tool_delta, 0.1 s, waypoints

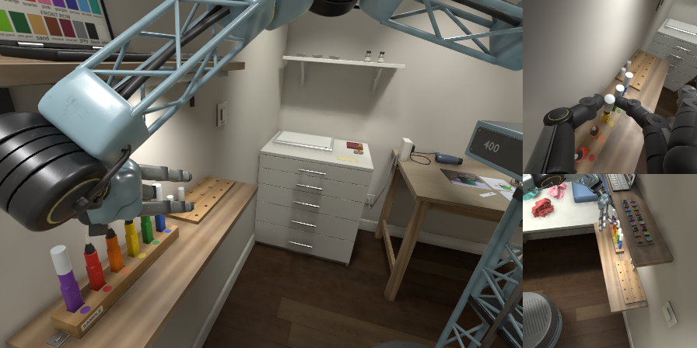R -245 267 447, -18 56 81, 97 -4 24, 16, tips 0 -22 176, 30 116 165, 0 18 178, -30 115 164. Base. Camera 443, 3 41 91, 100 -7 0

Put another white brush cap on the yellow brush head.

R486499509499501499486t500502499i500500500m500499500r500500500 B500500501
